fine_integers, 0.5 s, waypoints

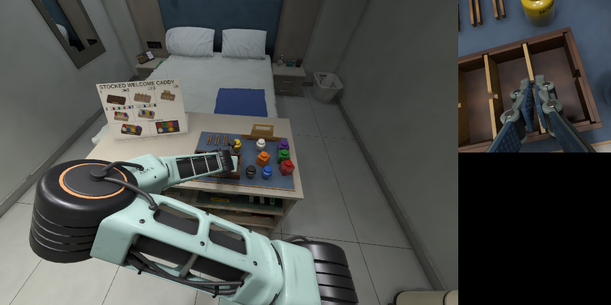R 466 208 831, 58 1 -82, 2 -100 -1, 4. Base. Camera -4 144 1479, 64 8 -76, 12 -99 0
46628,20832,83117,-29849,-226,-9443,431,0,0,0

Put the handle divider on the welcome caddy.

46601,20831,82969,-29860,-239,-9430,2000,1,-7,3
